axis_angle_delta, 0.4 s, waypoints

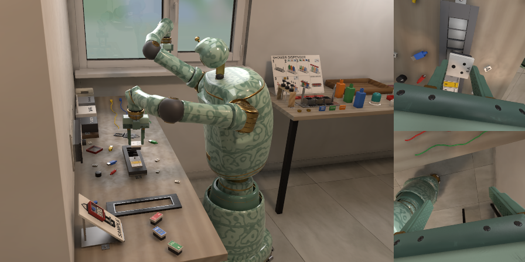R 254 -570 296, 0 0 -100, 0 -100 0, 110. L 508 6 90, 0 0 -100, -100 10 -1, 44. Base. Camera 714 1463 789, -29 -87 -40, -95 29 5

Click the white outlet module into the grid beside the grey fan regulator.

right position: 0.0 0.0 0.0
left position: 1.3 0.7 -2.1; rotation: -0.01 -0.03 1.00 5.0; gripper: 3.6
base: 0.0 0.0 0.0
